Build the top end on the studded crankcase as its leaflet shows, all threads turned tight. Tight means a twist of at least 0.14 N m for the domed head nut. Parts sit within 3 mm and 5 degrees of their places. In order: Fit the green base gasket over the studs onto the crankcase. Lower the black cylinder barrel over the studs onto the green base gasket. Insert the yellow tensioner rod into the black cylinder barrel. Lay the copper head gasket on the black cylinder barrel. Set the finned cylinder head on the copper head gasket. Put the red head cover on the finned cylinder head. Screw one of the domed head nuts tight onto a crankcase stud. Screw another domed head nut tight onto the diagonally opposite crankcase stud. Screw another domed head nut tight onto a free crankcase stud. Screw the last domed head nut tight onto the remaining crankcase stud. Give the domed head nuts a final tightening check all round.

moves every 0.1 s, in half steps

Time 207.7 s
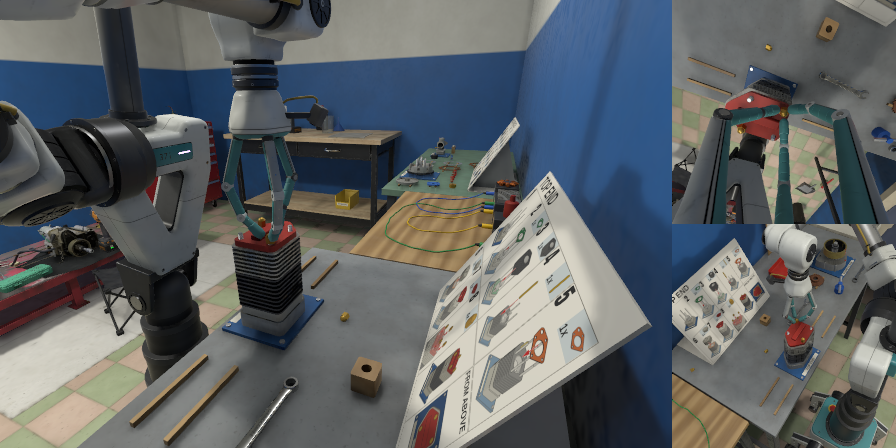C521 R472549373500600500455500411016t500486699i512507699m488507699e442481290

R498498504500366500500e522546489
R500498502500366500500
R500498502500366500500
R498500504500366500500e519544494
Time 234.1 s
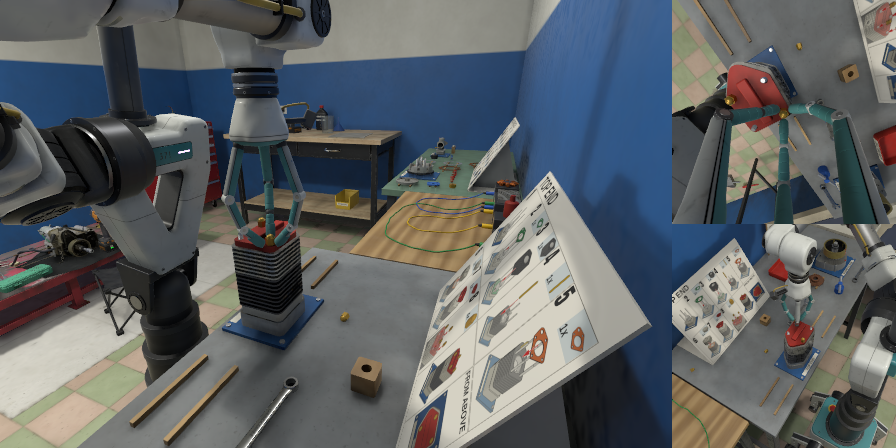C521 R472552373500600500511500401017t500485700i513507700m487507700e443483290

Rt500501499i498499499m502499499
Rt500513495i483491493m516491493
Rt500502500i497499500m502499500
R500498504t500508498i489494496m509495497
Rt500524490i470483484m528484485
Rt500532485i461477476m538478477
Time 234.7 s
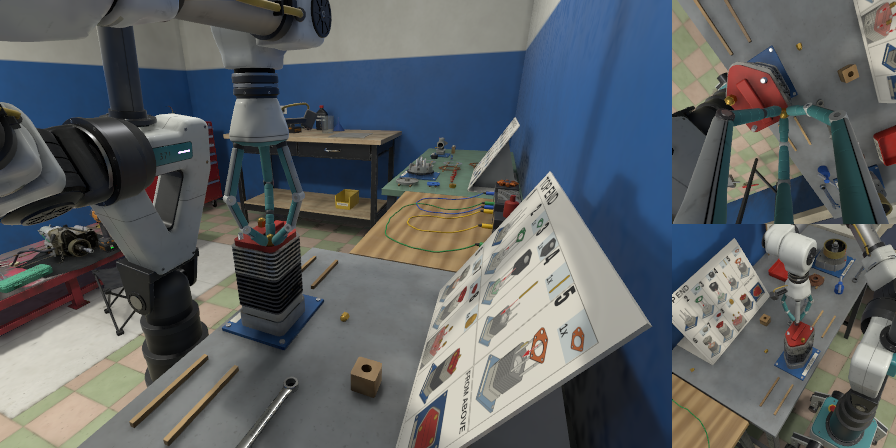C521 R472552373500600500511500401007t500490698i509505698m492505698e443483290

Rt500527487i465479480m534480481
Ri467480481m533481482
R500498500500506500500i466479480m533481481
R500498500500516500500i465479479m534480480
R498498498500534500500t500529487i463478478m536479479e483492494
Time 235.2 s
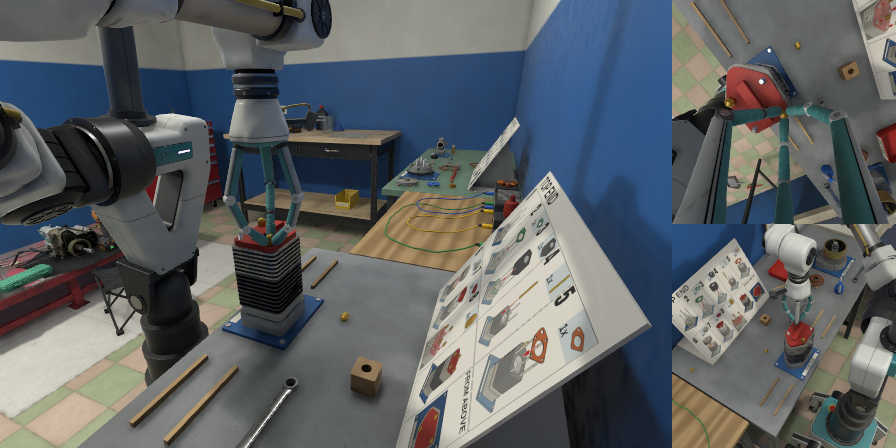C521 R472552373499600500505500400006t500490697i509504698m492505698e443483290

R499498496498550500500t500535483i456475472m542475473
R497498494498560500500t500540478i450473465m547471466
R497498494498564500500t500541478i448474464
R497498496500566500500i447477464m543470468e476482497
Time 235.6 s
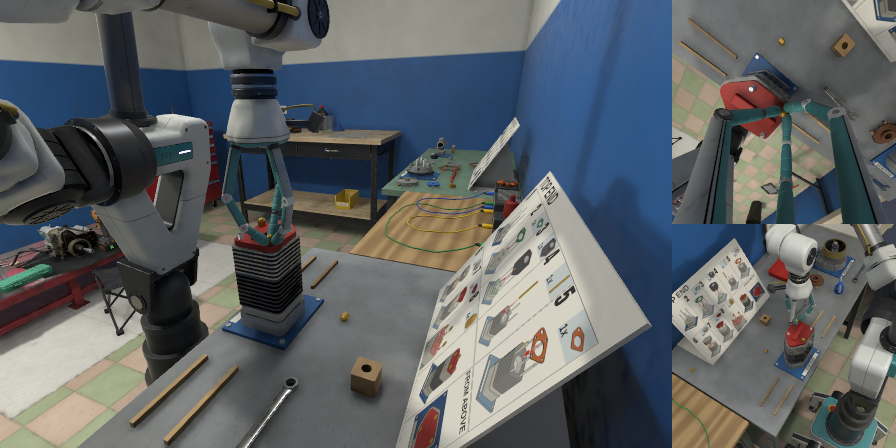C521 R471552372499600500469499405007t500489697i512498698m500507696e441480290

R499498496498568500500i444479463m539468469
R499496496498556500500i442484464m534465471
R503496490t500539480i454491473m520476482
Rt500534484i460495480m513481487
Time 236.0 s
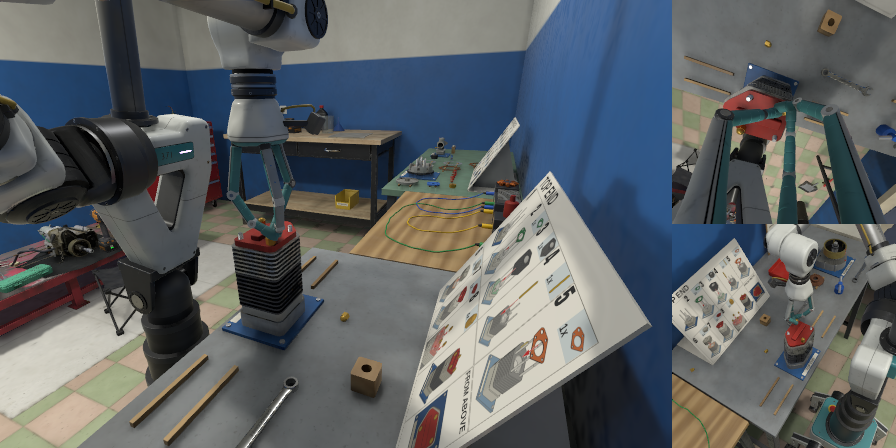C521 R471552374499600500443499418016t500492696i506486692m520501688e438477290

Rt500495503i500518506m480500511
Rt500498503i507513507m474510511
Rt500497503i507513506
R497502494500502500500t500496501i511515504m471510507
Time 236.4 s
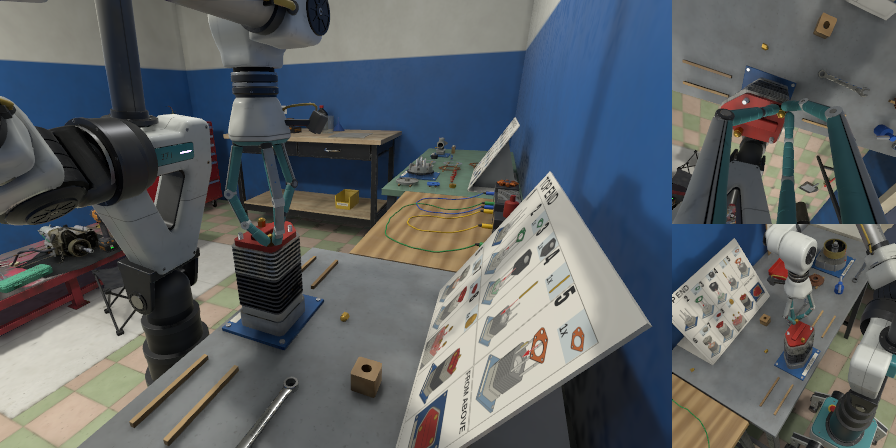C521 R472551372499600500443499418011t500485700i512495698m503508697e438477290

R493500507t500497500i504516502m476501504
R497496512t500497500i501511501m489498501
R500492514i498505500m499497499
R503488510t500501499m504499499
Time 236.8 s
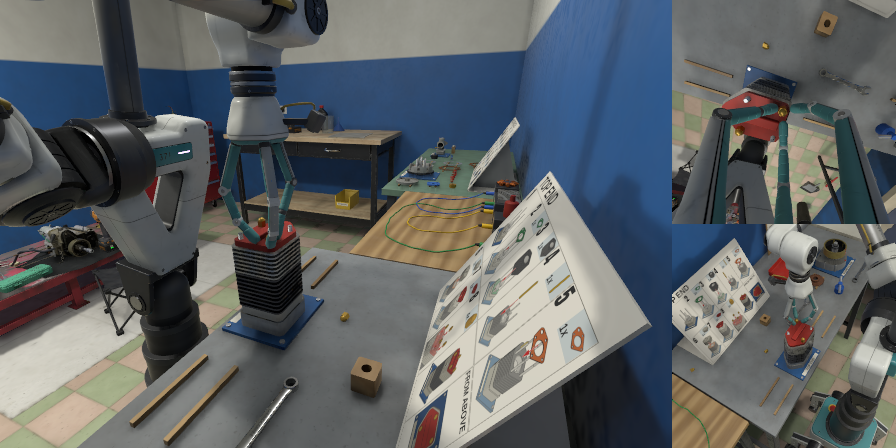C521 R471551372499600500442500418023t500483700i515509700m483509700e438476291

R503482506498500500500
R504480502m501499500
R502482502
R500488502
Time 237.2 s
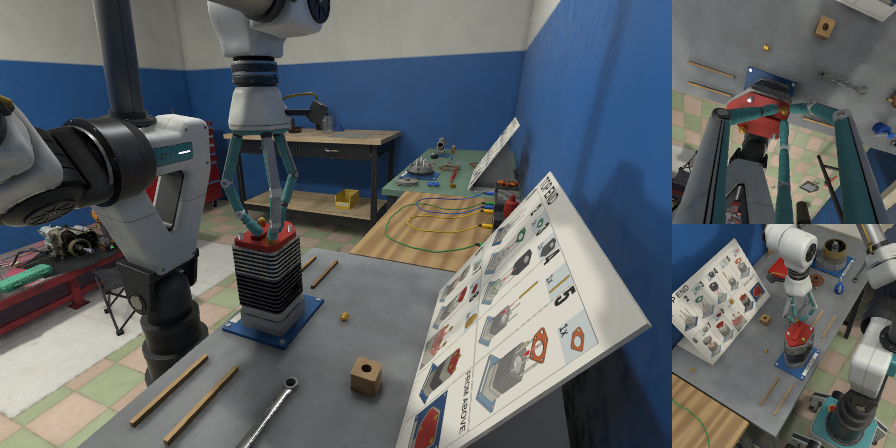C521 R472548373499600499442499418020t500484699i514508699m486508699e439475292

R500492502
hold
hold
hold
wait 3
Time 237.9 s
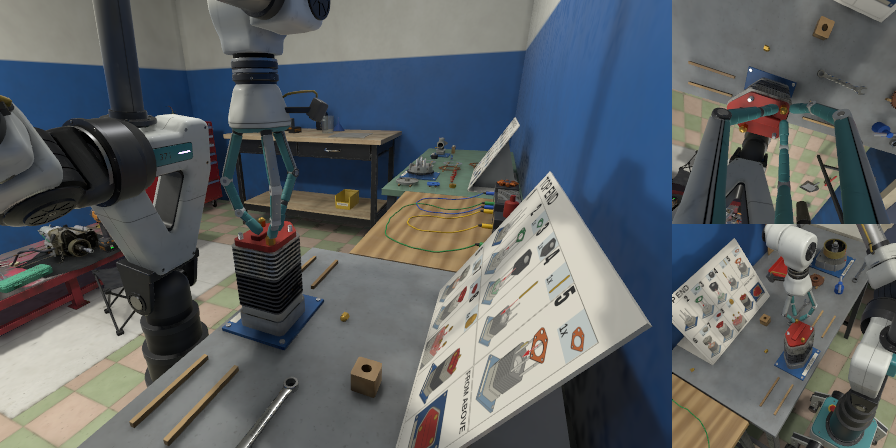C521 R472547373499600499442499418020t500484699i514508699m486508699e438475292

R498500502500474500500t500501500i499499500m501499500
R498500504500444500500t500512496i485491494m515491494e507520491
R498504504500410500500t500502500i498499500m502499500
R500506504500390500500t500509497i488493496m512493496e520540486
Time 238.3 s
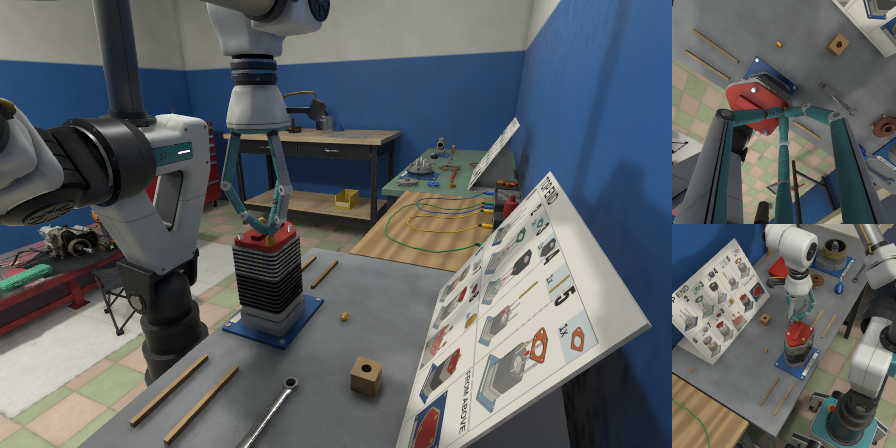C521 R472548373500600499477499403005t500490698i507504697m493504697e440478291

R500508502500390502500t500495502i506504503m494504503
R500508502500404502500
R500510502500438500500
R500512504
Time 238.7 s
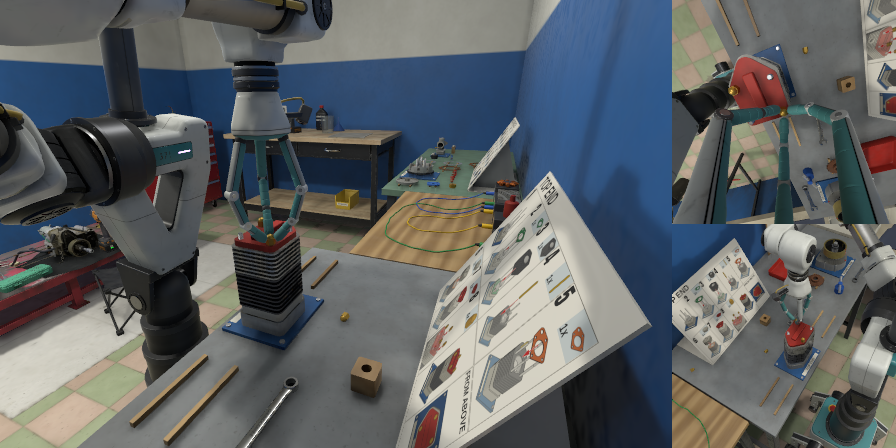C521 R472550373499600499528500404013t500487699i511506699m489506699e445485290

R500510502500492500500
R502508502e497506496
R502504500e493502495
R502500498
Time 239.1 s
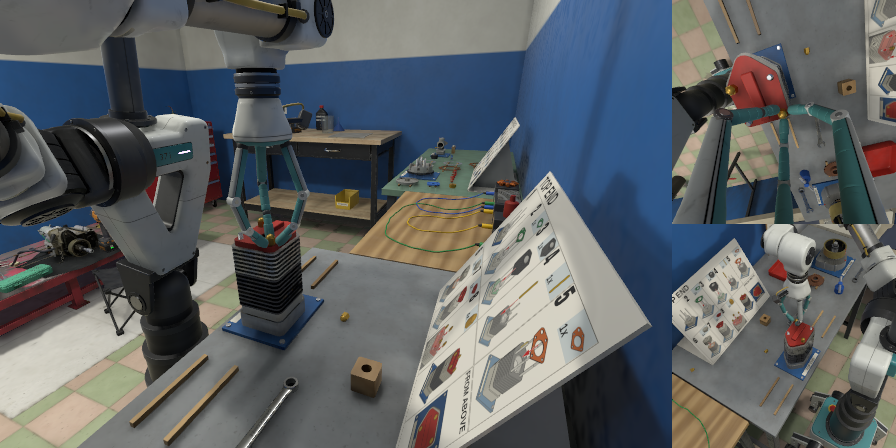C521 R473552372499600499532500405014t500486699i511507699m488507699e445485290

R504498497
R505498495t500502500
R507500495
R506500497t500503500
